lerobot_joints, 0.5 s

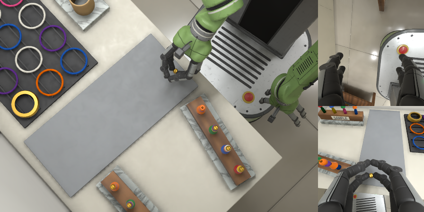R joints -46 -53 47 128 113 114 -87, 353 -96 884, 63 -6 -77, -8 -100 1, 0, tips 18 -7 146, 18 6 146, -18 12 146, -18 -12 147. L joints -8 -26 6 58 150 49 -81, 139 239 393, -2 20 -98, 0 -98 -20, 126, tips 18 74 147, 18 -74 147, -18 -74 147, -18 74 147. Torso joints 636. Base. Camera 589 38 2146, -11 -9 -99, -59 81 0
{"right_j1.pos": -45.6, "right_j2.pos": -53.3, "right_j3.pos": 47.0, "right_j4.pos": 127.5, "right_j5.pos": 112.8, "right_j6.pos": 114.1, "right_j7.pos": -86.8, "right_grip.pos": 0, "right_thumb_x.pos": 18.4, "right_thumb_y.pos": -7.2, "right_thumb_z.pos": 145.8, "right_index_x.pos": 18.4, "right_index_y.pos": 5.9, "right_index_z.pos": 145.8, "right_middle_x.pos": -18.4, "right_middle_y.pos": 12.1, "right_middle_z.pos": 146.5, "right_ring_x.pos": -18.4, "right_ring_y.pos": -11.9, "right_ring_z.pos": 146.5, "left_j1.pos": -8.5, "left_j2.pos": -26.1, "left_j3.pos": 6.3, "left_j4.pos": 58.2, "left_j5.pos": 149.8, "left_j6.pos": 49.5, "left_j7.pos": -81.2, "left_grip.pos": 100, "left_thumb_x.pos": 18.4, "left_thumb_y.pos": 74.0, "left_thumb_z.pos": 146.6, "left_index_x.pos": 18.4, "left_index_y.pos": -74.1, "left_index_z.pos": 146.5, "left_middle_x.pos": -18.4, "left_middle_y.pos": -74.1, "left_middle_z.pos": 146.5, "left_ring_x.pos": -18.4, "left_ring_y.pos": 74.1, "left_ring_z.pos": 146.5, "t1.pos": 635.6, "forward.pos": 0.0, "left.pos": 0.0, "turn_left.pos": 0.0}

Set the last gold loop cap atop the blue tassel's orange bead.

{"right_j1.pos": -29.5, "right_j2.pos": -47.2, "right_j3.pos": 55.5, "right_j4.pos": 122.3, "right_j5.pos": 149.1, "right_j6.pos": 111.0, "right_j7.pos": -131.6, "right_grip.pos": 0, "right_thumb_x.pos": 18.4, "right_thumb_y.pos": -4.7, "right_thumb_z.pos": 144.9, "right_index_x.pos": 18.4, "right_index_y.pos": 2.6, "right_index_z.pos": 144.3, "right_middle_x.pos": -18.4, "right_middle_y.pos": 7.2, "right_middle_z.pos": 144.5, "right_ring_x.pos": -18.4, "right_ring_y.pos": -7.0, "right_ring_z.pos": 144.6, "left_j1.pos": -8.5, "left_j2.pos": -26.1, "left_j3.pos": 6.3, "left_j4.pos": 58.2, "left_j5.pos": 149.8, "left_j6.pos": 49.5, "left_j7.pos": -81.2, "left_grip.pos": 100, "left_thumb_x.pos": 18.4, "left_thumb_y.pos": 74.0, "left_thumb_z.pos": 146.6, "left_index_x.pos": 18.4, "left_index_y.pos": -74.1, "left_index_z.pos": 146.5, "left_middle_x.pos": -18.4, "left_middle_y.pos": -74.1, "left_middle_z.pos": 146.5, "left_ring_x.pos": -18.4, "left_ring_y.pos": 74.1, "left_ring_z.pos": 146.5, "t1.pos": 635.6, "forward.pos": -0.1, "left.pos": 0.3, "turn_left.pos": 0.0}
